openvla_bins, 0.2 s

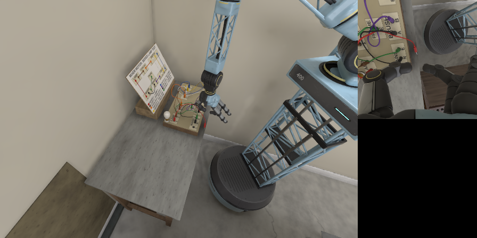R 182 -44 1014, 7 58 81, 88 34 -32, 23, tips 0 -24 158, 30 125 157, 0 22 160, -30 122 159. Base. Camera 1732, 6 -61 -79

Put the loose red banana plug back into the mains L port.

135 132 131 111 124 141 39 128 128 128 128 128 128 128 128 128 128 128 128 128 128 128
